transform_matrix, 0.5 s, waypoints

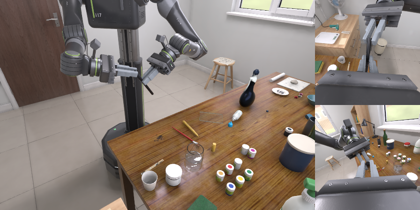R 525 234 350, -45 85 -26, 89 41 -20, 14. L 498 266 306, 63 -56 -54, -68 -73 -3, 9. Camera 1149 444 626, -83 -16 -54, -19 98 0
right matrix: 0.068 0.891 -0.449 0.525 0.323 0.406 0.855 0.234 0.944 -0.204 -0.260 0.350; gripper: 0.014
left matrix: 0.375 -0.680 0.630 0.498 -0.388 -0.733 -0.560 0.266 0.842 -0.034 -0.538 0.306; gripper: 0.009

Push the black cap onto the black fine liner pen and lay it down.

right matrix: 0.067 0.890 -0.451 0.526 0.331 0.406 0.852 0.232 0.941 -0.206 -0.267 0.354; gripper: 0.000
left matrix: 0.365 -0.681 0.635 0.500 -0.380 -0.731 -0.567 0.263 0.850 -0.035 -0.526 0.311; gripper: 0.000
